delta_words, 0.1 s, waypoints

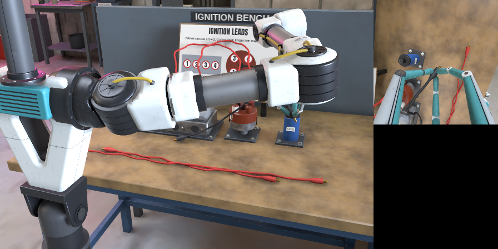R 319 517 1140, 13 98 15, -58 20 -79, 12, tips 0 -14 198, 9 5 197, -12 7 198. Base. Camera 699, -2 43 90, 100 4 0

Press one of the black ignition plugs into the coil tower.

R right 30 up 16 away 51 tipaway 14 cw 10 tipleft 10 close 12t499510497i500500500m510487494 B500500500
